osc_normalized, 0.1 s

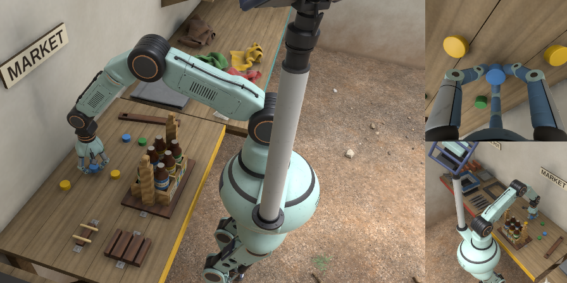R 579 67 35, 0 0 -100, 98 21 0, 29, tips 0 -23 147, 19 11 147, -20 11 147. Base. Camera -21 805 1041, 15 -71 -69, -96 -28 8

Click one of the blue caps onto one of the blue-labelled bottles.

[-0.083, -0.013, 0.096, 0.000, -0.002, 0.044, 0.80, 0.000, 0.000, 0.000, 0.000, 0.000, 0.000, 0.000, 0.000, 0.000, 0.000, 0.000, 0.000]
